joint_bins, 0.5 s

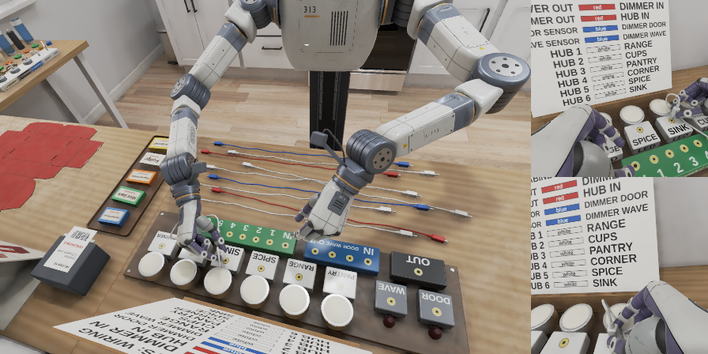R joints 55 33 -53 65 71 -32 42, 762 -161 875, 19 70 -68, 98 -20 7, 1, tips 15 35 124, 16 58 125, 7 45 63, -10 43 56, -22 41 51. L joints 79 30 -86 81 65 -39 70, 685 13 923, -1 -58 -82, -100 2 0, 14, tips 15 -27 124, 16 -67 126, 7 -43 74, -10 -40 66, -21 -39 60. Torso joints 653. Base. Camera 1011 91 1485, -61 -25 -75, -25 96 -12

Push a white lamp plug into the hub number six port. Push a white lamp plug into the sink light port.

126 126 128 124 131 131 123 0 128 127 128 128 129 128 128 128 128 128 128 128 128 128 128 128 128 128 128 128 128 128 36 128 128 128 128 128 128 128 128 128 128 128 128 128 128 128 128 128 128 128
